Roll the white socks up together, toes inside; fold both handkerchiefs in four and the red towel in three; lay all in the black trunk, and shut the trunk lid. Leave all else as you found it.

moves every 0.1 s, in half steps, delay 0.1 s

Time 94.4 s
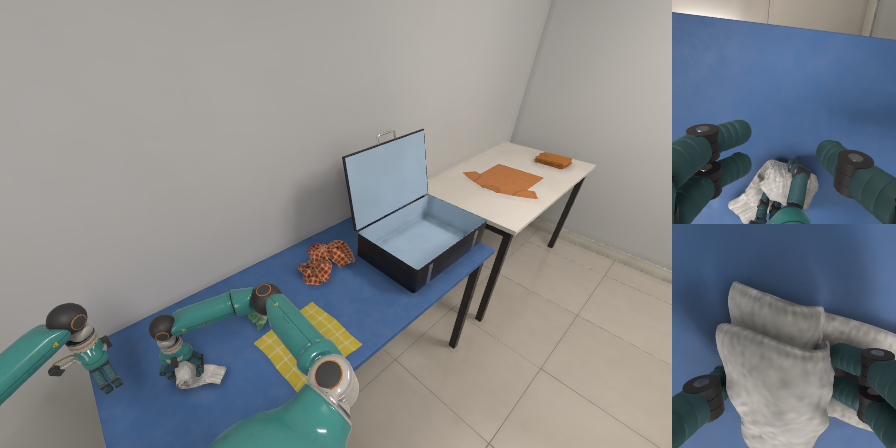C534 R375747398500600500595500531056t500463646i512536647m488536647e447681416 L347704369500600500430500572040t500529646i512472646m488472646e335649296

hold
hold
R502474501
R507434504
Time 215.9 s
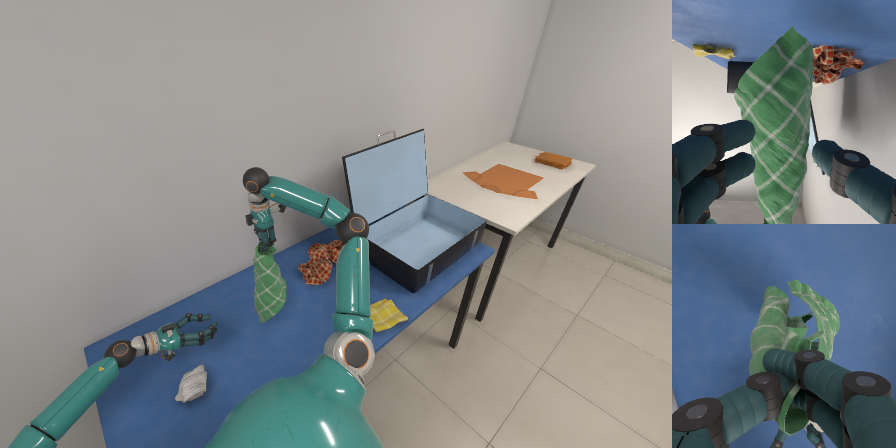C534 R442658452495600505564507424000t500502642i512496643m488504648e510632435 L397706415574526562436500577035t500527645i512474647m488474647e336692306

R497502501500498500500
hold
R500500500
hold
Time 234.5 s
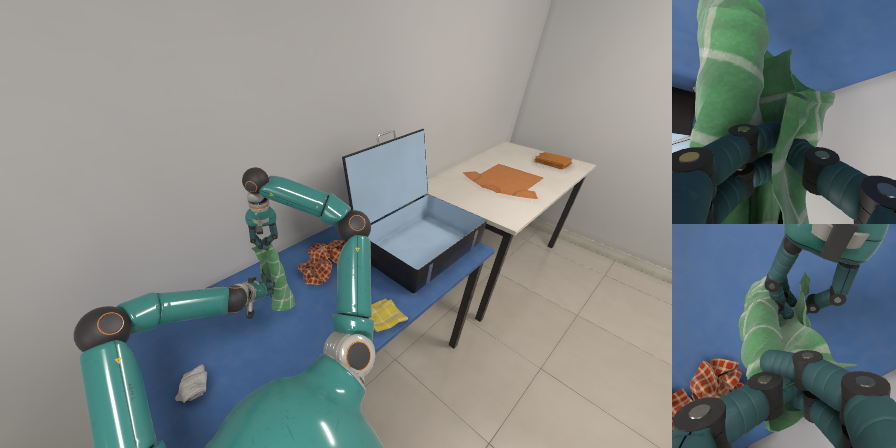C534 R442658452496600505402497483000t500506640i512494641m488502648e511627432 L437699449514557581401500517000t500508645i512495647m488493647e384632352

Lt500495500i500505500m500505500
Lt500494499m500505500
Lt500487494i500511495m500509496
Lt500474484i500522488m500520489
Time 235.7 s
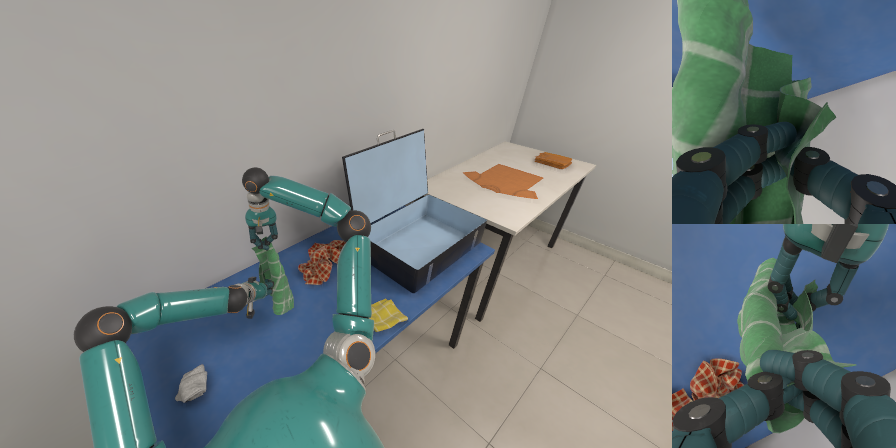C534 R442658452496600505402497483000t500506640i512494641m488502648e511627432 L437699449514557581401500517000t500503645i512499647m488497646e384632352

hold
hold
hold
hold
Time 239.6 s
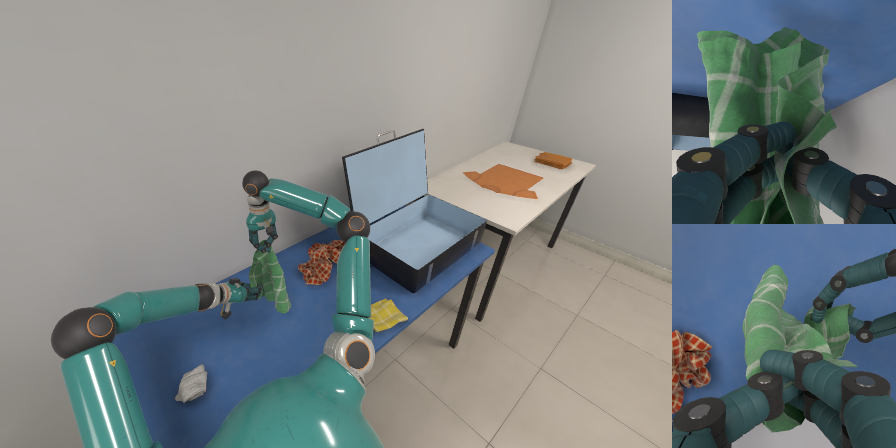C534 R442662452497600502419499441000t500506640i512494641m488503648e511629433 L430697443545557569416499555000t500502644i512499647m488497646e385622343

R495512502497456496500 L473496482500540500500e472518501
R497512501499456497500 L478496482499538502500e467524503
R502512501499458497500 L480492483496534503500e475522505
R504512502499458497500 L483488485495530506500e490512506
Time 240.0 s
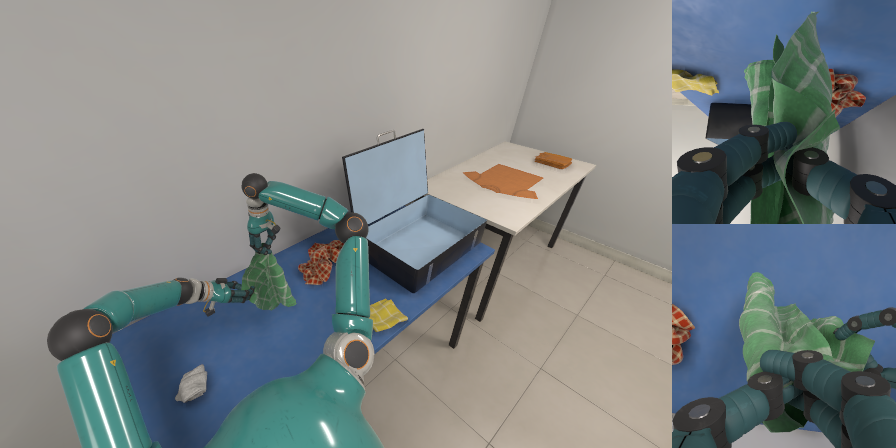C534 R441665452499600500442500419000t500506640i512494641m488502648e510631435 L425696438562557553435500576000t500502644i512500647m488497646e381625343

R505514503499456497500 L486488488489518512500e511496506
R506516505500456500500 L489482490485508519500e530482502
R508516506500458500500 L495478493482502527500e546474502
R508516506500458500500 L497476494478496529500e555472504
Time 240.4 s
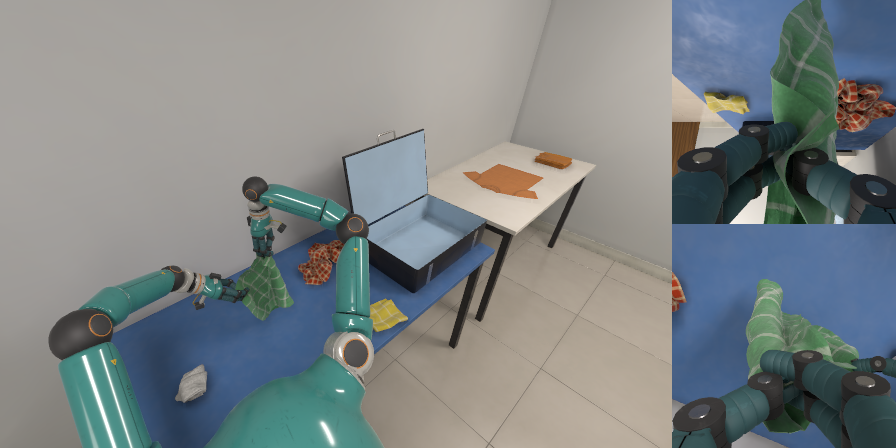C534 R442667453500600500471500404000t500506640i512494641m488502648e511633436 L421693435564566539447501585000t500502644i512500647m488497646e383624344

R508516506500456500500 L496474495478494529500m500526484e556474505
R508518506498456499500 L496478495480494530500e546486506
R508516506498458499500i500485491 L496478495480494530500e534496509
R508516506500458500500 L497476494478494529500e529502513
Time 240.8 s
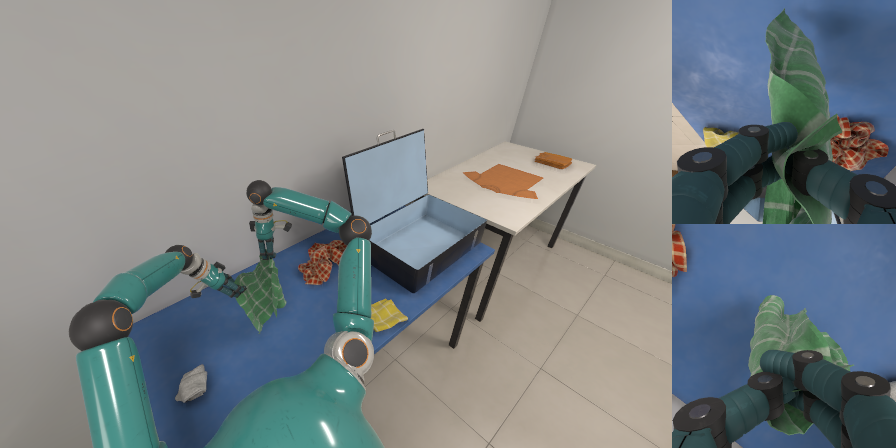C534 R444671454500600500503500400000t500506640i512494641m488502647e513636438 L420688434546584529444502583000t500502644i512500647m488497647e394620345

R508514506500456500500 L496476495478494529500e533504519
R510516507500456500500 L496478495480494530500e537508524
R508518506500458500500t500521484 L496480495480494530500e540514528
R508518506500458500500 L496480495478494529500e541522533
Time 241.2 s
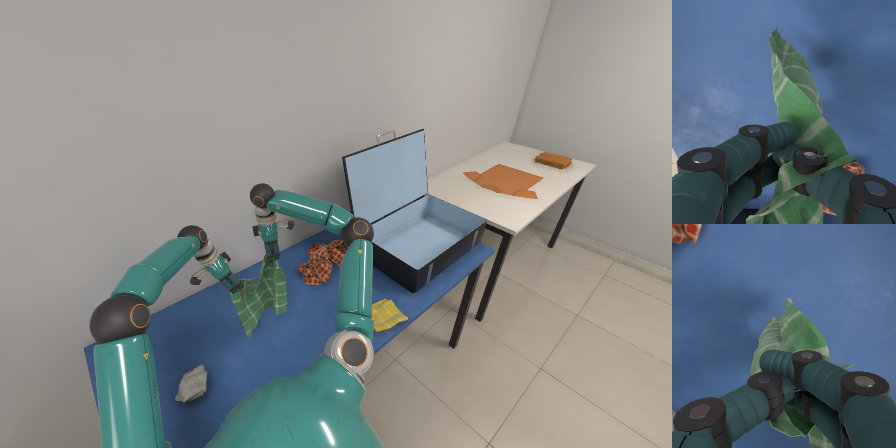C534 R446674456500600500534500406000t500506640i512494641m488502647e515638439 L418683432525595517440502580000t500502644i512500647m488497647e400620348

R507516508500456500500 L496478495477494531500e542530536
R507514508500460500500 L497482496481494528500e540534536
R504510505500476500500t500521485 L499490497488496519500e526524523
L499496497
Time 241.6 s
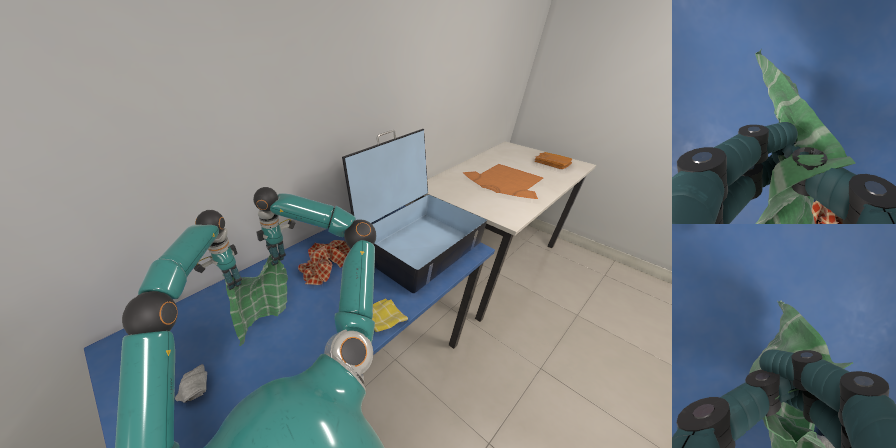C534 R448678457500600500563500422000t500507640i512494642m488502647e517641440 L417679431501600501436500577000t500501644i512500647m488497647e410627356

R501498498500498500500
R501500498t500521484
R500500500
hold
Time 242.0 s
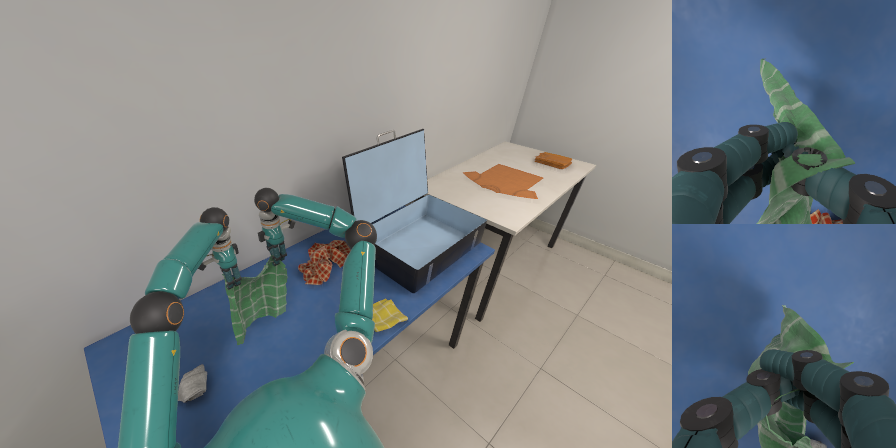C534 R448678457500600500565500424000t500507641i512494642m488502647e517641440 L416679431500600500436500577000t500501644i512500647m488497647e410627356

hold
hold
hold
hold
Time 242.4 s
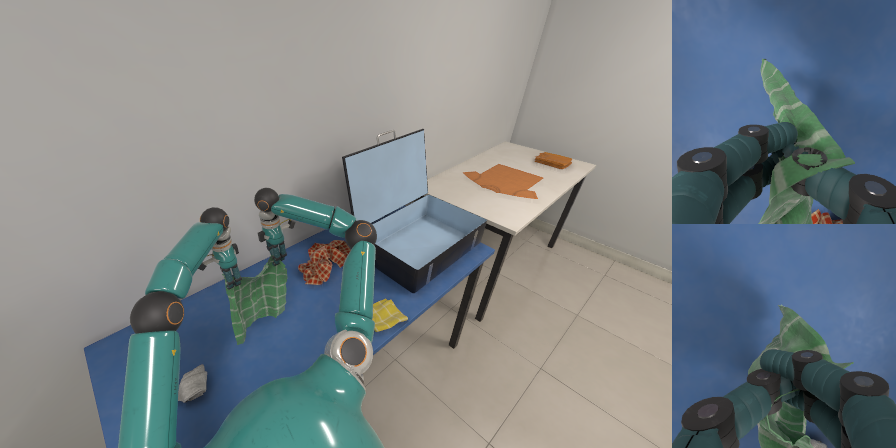C534 R448678457500600500564500423000t500508641i512494642m488503648e517641440 L416679431500600500436500577000t500501644i512500647m488497647e410627356

hold
hold
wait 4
R506500505 L496500495
R511500508 L491500491
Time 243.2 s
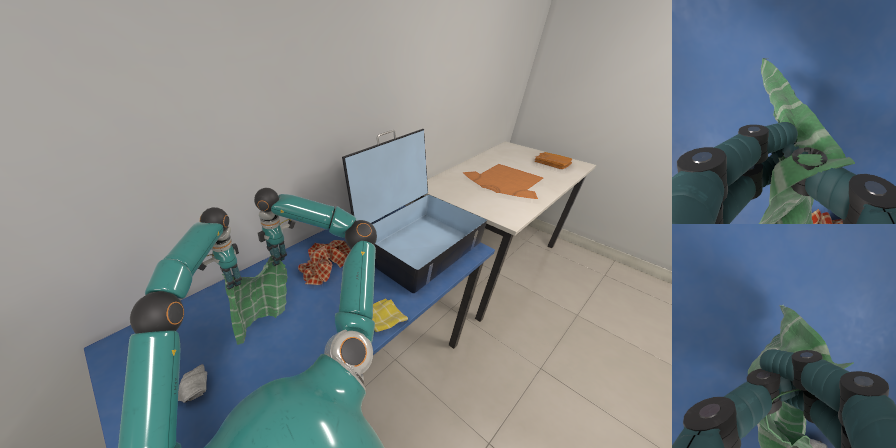C534 R448678457500600500564500424000t500508641i512494642m488502648e517641440 L416679431500600500436500577000t500501644i512500647m488497647e410627356

R508500506 L492500494
hold
L498500499
hold
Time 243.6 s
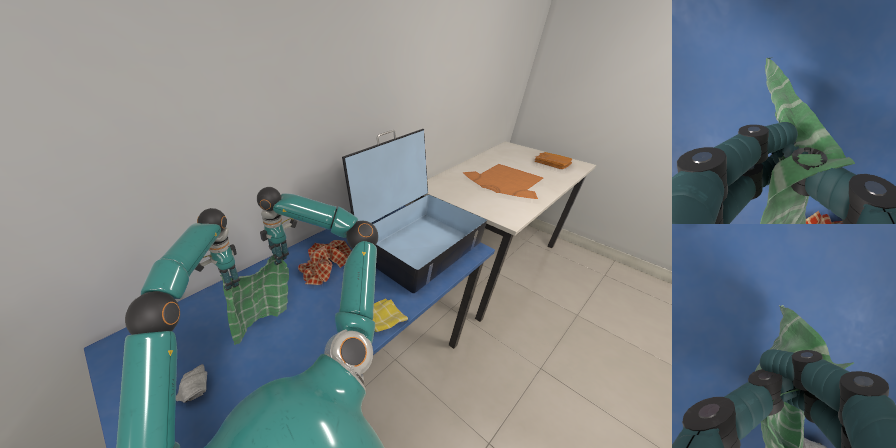C534 R449678459500600500564500423000t500508641i512494642m488503647e518642440 L415679430500600500436500577000t500501644i512500647m488497647e409626355

hold
R504500502 L497500496e488500501
R506500505 L494500495e483500498
R506500505 Le489500499
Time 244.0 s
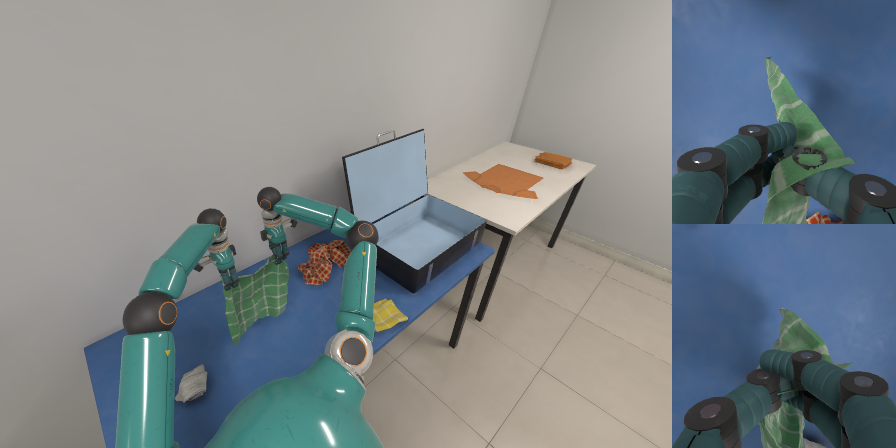C534 R450678459500600500564500423000t500508641i512494642m488502647e518642440 L415678429500600500436500577000t500501644i512500647m488497647e408625355

hold
hold
Ri500485490
hold
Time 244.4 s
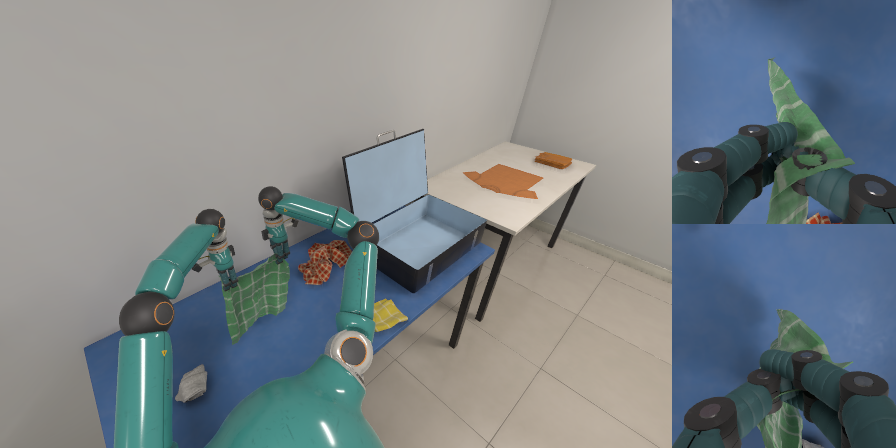C534 R450678459500600500564500423000t500508641i512494642m488502647e519642440 L414679429500600500436500577000t500501644i512500647m488497647e406625354

hold
hold
hold
hold
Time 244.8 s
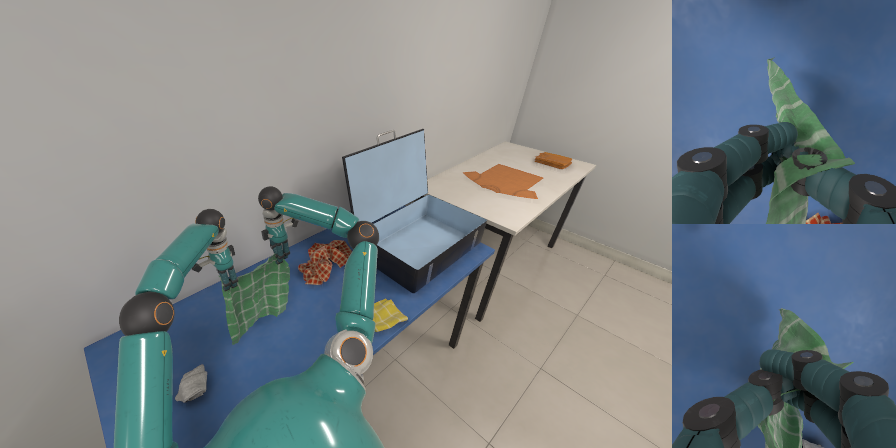C534 R450678459500600500564500423000t500508641i512494642m488502647e519642440 L414679429500600500436500577000t500501644i512500647m488497647e406625354

hold
hold
hold
hold
hold
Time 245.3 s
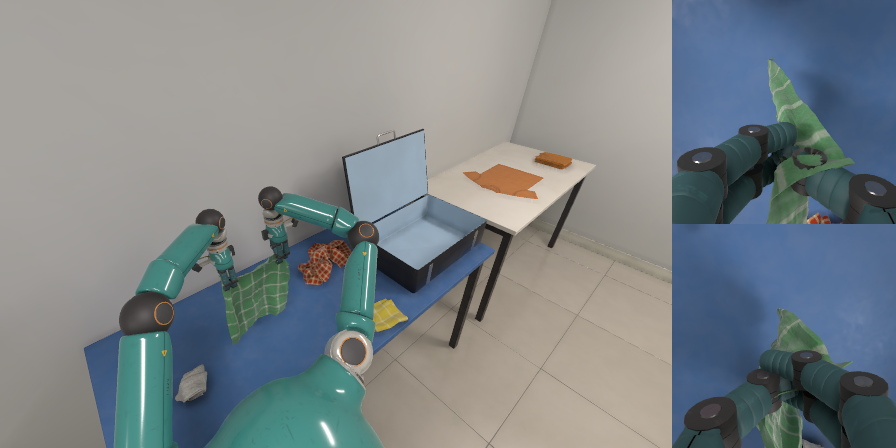C534 R450678459500600500564500423000t500508641i512494642m488502647e519642440 L414679429500600500436500577000t500501644i512500647m488497647e406625354

R523508474 L522508471e482478477
R547514445 L546514443e466464457
R558514431 L557514430500500500500e460466456
R557514433 L557514430e461480466
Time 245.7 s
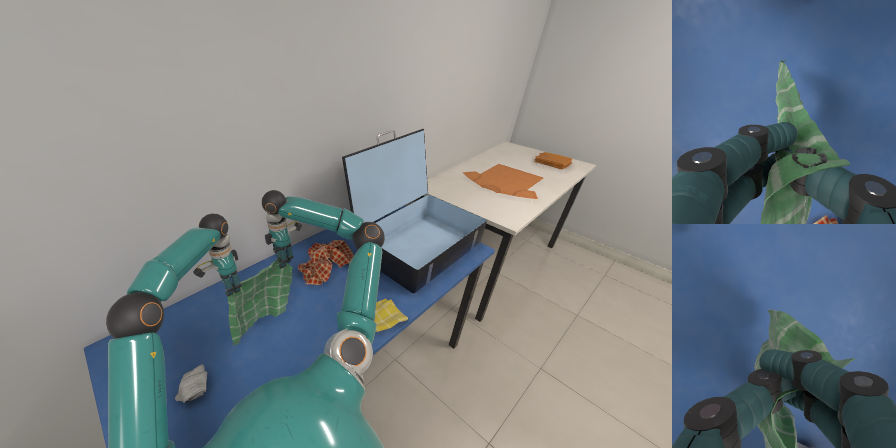C534 R457680452500600501564500423000t500508641i512494642m488502647e529644439 L420681421500600500436500577000t500501644i512500647m488497647e401620347

R556516437 L555516434e461490475
R556518437 L555518434e461500484
R555516434 L555516434e464506490
R548520442 L547522441e465518502
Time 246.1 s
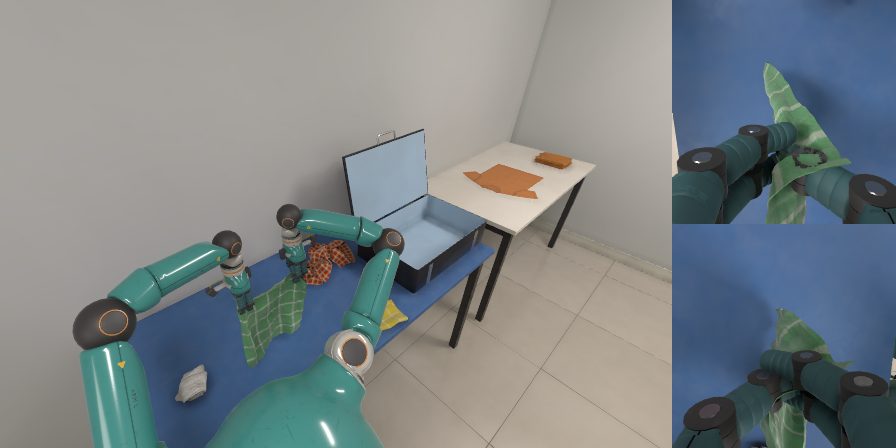C534 R467683439500600501564501423000t500508641i512494642m488502647e539647436 L431683408500600501436499577000t500501644i512500647m488497647e394618343

R512542486 L511542483e458546528
R473566534 L472566533e454572550
R451578560e467512524 L451578560e464574551
R446574564 L446574564e481558540
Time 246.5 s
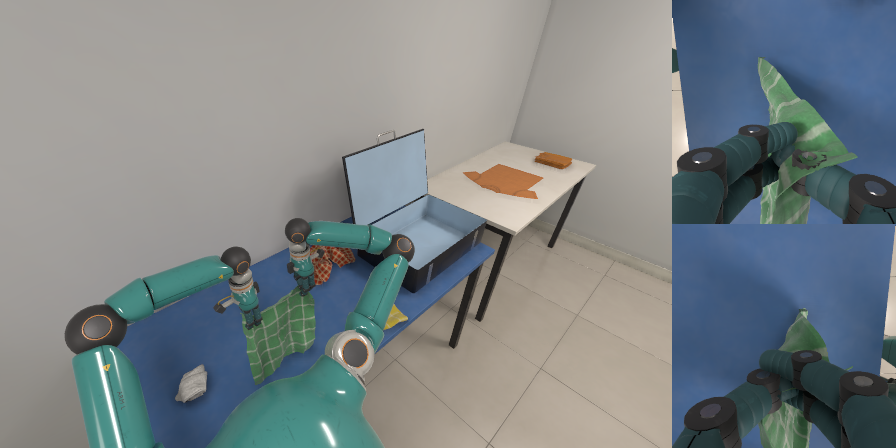C534 R471692435500600501564500423000t500508641i512494642m488502647e543650435 L434692404500600501436499577000t500501644i512500647m488497647e385627348

R446564564 L446564564
R444552568 L444552568
R439544574 L439544574
R439536574 L437534573
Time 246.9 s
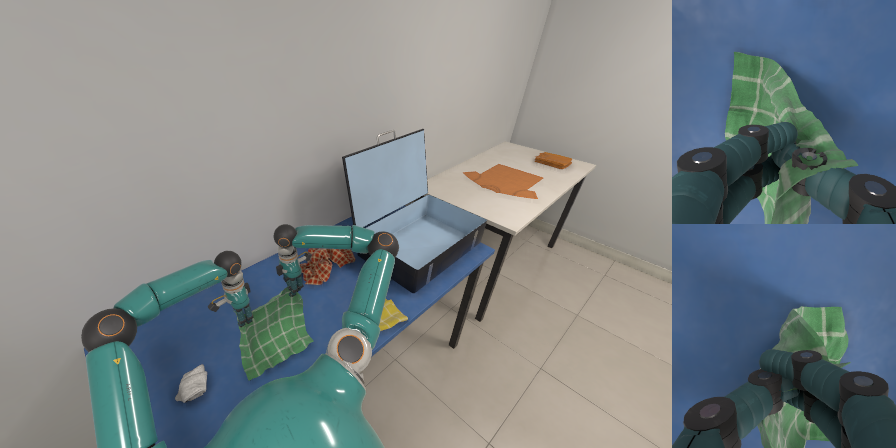C534 R457707451500600500564499423000t500508641i512494642m488502647e529653442 L421707421500600500436500577000t500501644i512500647m488497647e383642358

R461520545 L461520545
R485504515 L488506514
R500496500
hold
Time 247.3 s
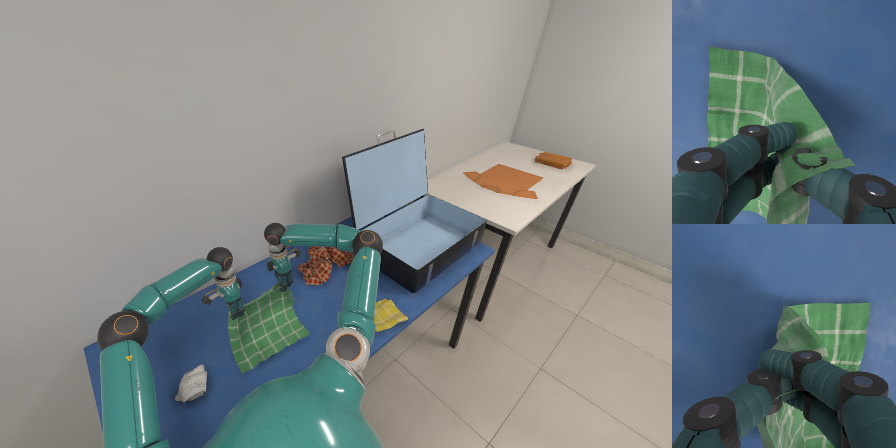C534 R450711460500600500564499423000t500508641i512494642m488502647e523653444 L414711429500600500436500576000t500501644i512500647m488497647e383646361

hold
hold
hold
hold
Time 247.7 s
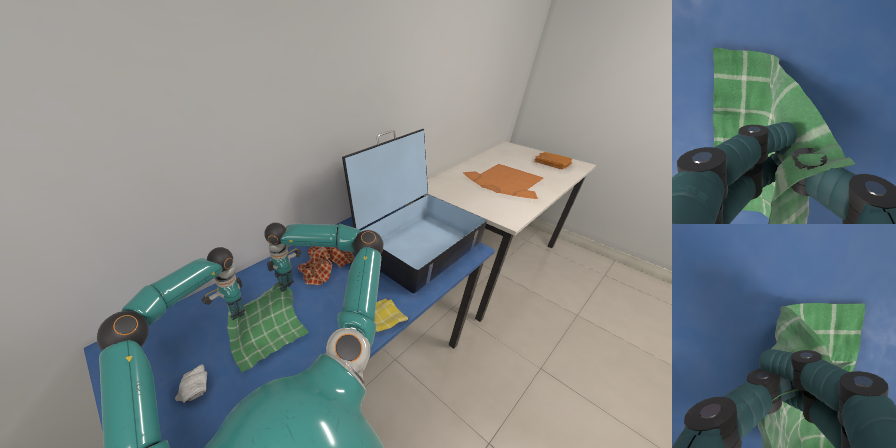C534 R450711460500600500564500423000t500508641i512494642m488502647e523653444 L414711429500600500436500577000t500501644i512500647m488497647e383646361

hold
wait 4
R498500499 L497500501 B499499500
R496500498 L496500500 B499498500
R494500499 L494500499 B499497500
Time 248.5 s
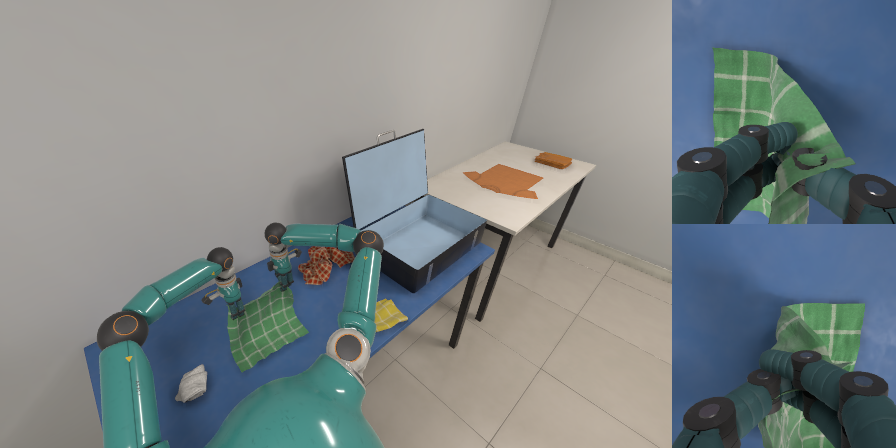C534 R450711459500600500564500423000t500508641i512494642m488502647e523653444 L414711429500600500436500577000t500501644i512500647m488497647e383646361

R491500500 L492500498 B498496500
R488500498 L488500496 B497495500
R488500496 L488500496 B497494500
R487500495 L486500497 B497494500
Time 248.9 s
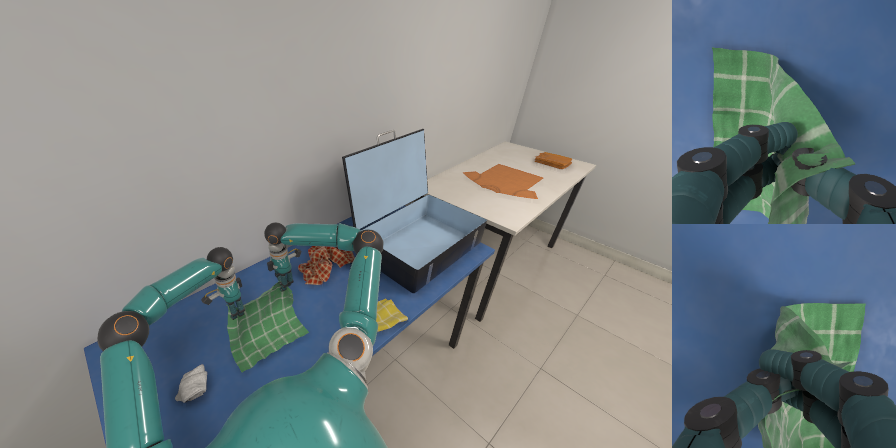C534 R450711460500600500564500423000t500508641i512494642m488502647e523653445 L414711429500600500436500576000t500501644i512500647m488497647e384646360

R484500496e485490499 L483502498 B496493500
R481500497 L481500497 B496492500
R480498494 L482498495 B495491500
R479500496 L480500494 B495491500
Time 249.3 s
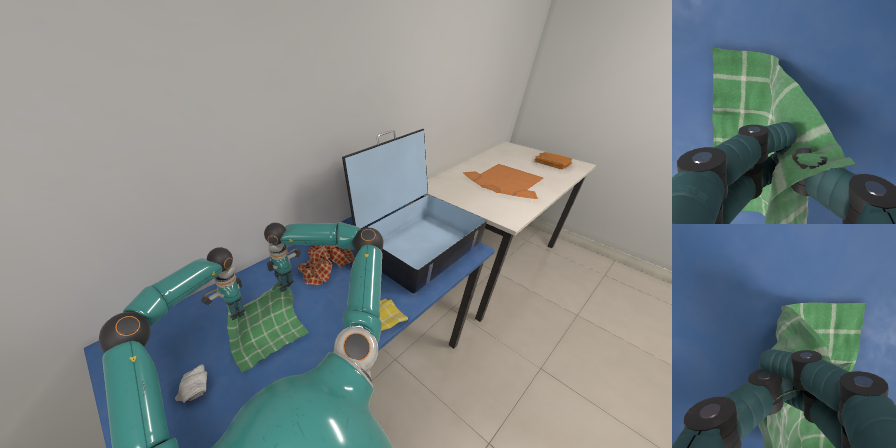C534 R450711459500600500564500423000t500508641i512494642m488502647e524652446 L414711429500600500436500576000t500501644i512500647m488497647e385646360

R478500495 L478502495 B495490500
R476500494 L474500493 B494489500
R475500496 L473500495 B494488500
R474500493 L476498494 B494488500
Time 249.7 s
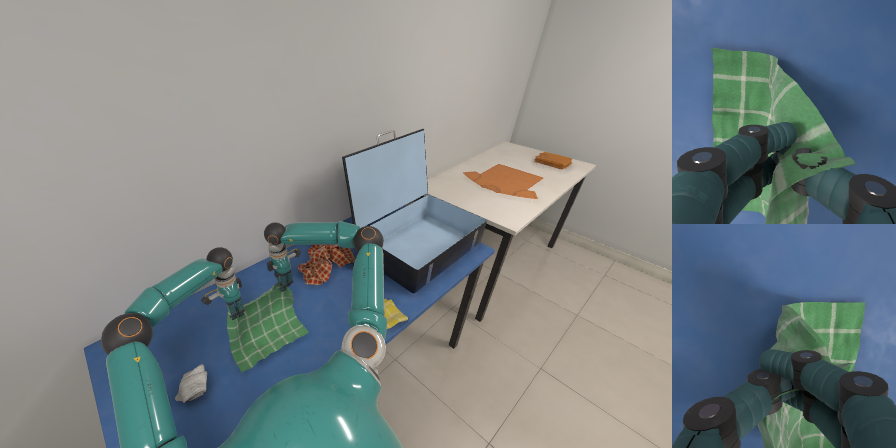C534 R450711459500600500564500423000t500508641i512494642m488502647e524652448 L413711428500600500436500577000t500501644i512500647m488497647e387646359

R471500494 L473498495 B493488500
R470502493 L470500493 B493487500
R470500493 L468500492 B493486500
R470500493 L470500493 B493486500
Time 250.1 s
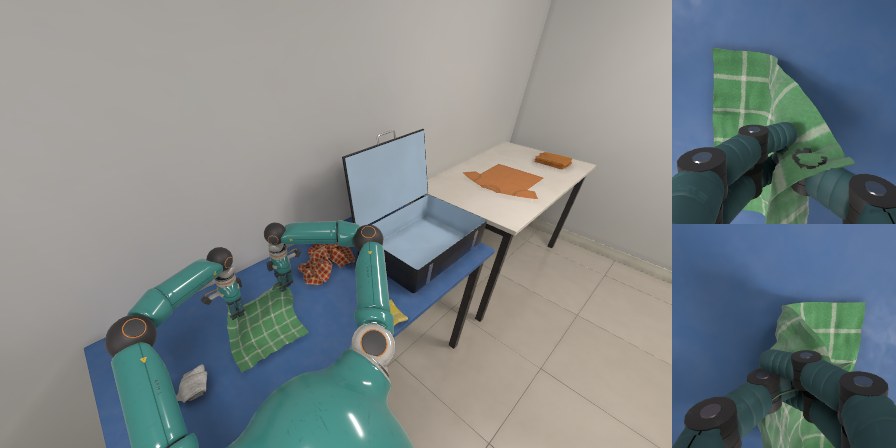C534 R450711459500600500564500423000t500508641i512494642m488502647e524651449 L413711428500600500436500577000t500501644i512500647m488497647e389646358

R470500493 L470502493 B492486500
R468500492 L468500492 B492485500
R466498491 L466500491 B492485500
R468500492 L467498494 B492485500
